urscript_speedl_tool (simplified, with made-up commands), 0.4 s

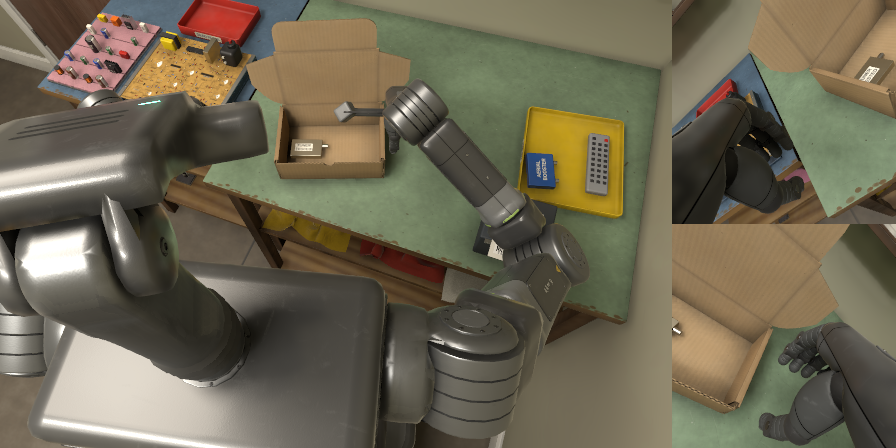R 58 696 522, -4 100 4, 6 -3 100, 56, tips 15 11 124, 21 83 126, 3 82 126, -13 83 122, -28 84 110. L -323 712 539, 3 100 6, -45 7 -89, 30, tips 15 -24 124, 21 -69 125, 4 -69 125, -12 -70 122, -28 -72 110. Base. Camera 1621, -7 90 43, 100 7 0

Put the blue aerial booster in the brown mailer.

right: speedl(in_tool([-0.264, 0.032, -0.014, 0.01, -0.03, 0.06]), a=5)
right: rq_move(106)
right: set_thumb([0.000, 0.000, 0.000])
right: set_index([0.000, 0.000, 0.000])
right: set_middle([0.000, 0.000, 0.000])
right: set_ring([0.000, 0.000, 0.000])
right: set_little([0.000, 0.000, 0.000])
left: speedl(in_tool([0.001, 0.000, -0.001, 0.00, 0.00, 0.00]), a=5)
left: rq_move(176)
left: set_thumb([0.000, 0.000, 0.000])
left: set_index([0.000, 0.000, 0.000])
left: set_middle([0.000, 0.000, 0.000])
left: set_ring([0.000, 0.000, 0.000])
left: set_little([0.000, 0.000, 0.000])
set_base([0.000, 0.000, 0.000])
